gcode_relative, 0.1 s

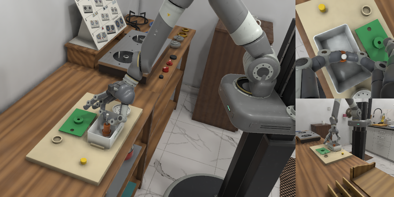R 621 12 105, 47 34 -81, 66 -75 6, 4, tips 0 -18 157, 30 95 176, 0 10 159, -30 107 171. Camera 588 956 893, -11 -81 -57, -99 5 12

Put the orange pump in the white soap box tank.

G91 G1 X-0.6 Y0.0 Z-2.2 A0.0 B0.0 C0.0 S0.0
